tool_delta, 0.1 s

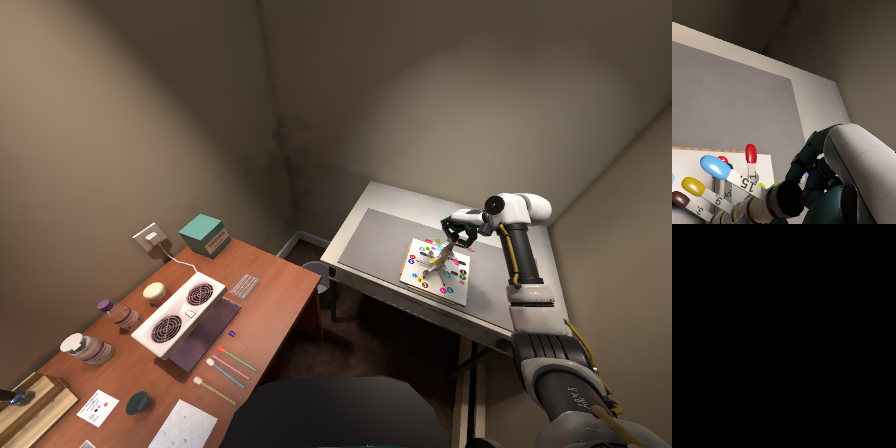R 374 548 468, 1 100 0, -52 1 85, 16, tips 17 25 106, 17 68 108, 7 44 74, -10 40 66, -21 39 59. Base. Camera 1516, 0 71 70, 100 0 0

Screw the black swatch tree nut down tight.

R500502499499500444501t500500501i500500500m500500499r500500499l500500500 B500500500
